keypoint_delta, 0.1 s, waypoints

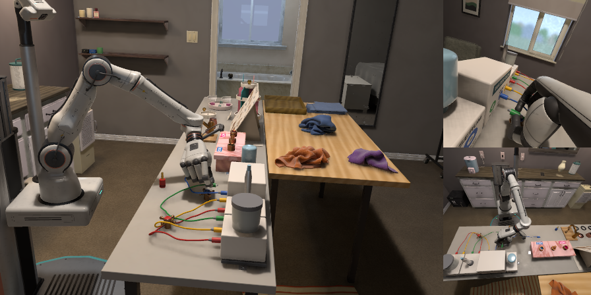R -15 627 1298, 33 90 -28, -13 -26 -96, 1, tips 26 50 154, 26 79 157, 9 64 88, -14 62 79, -32 60 71. Base. Camera 672, 1 34 94, 100 -4 0

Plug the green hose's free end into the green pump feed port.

R499500499500499499502501507t502508497i501492496m500500500r499500500l501499500 B500500500
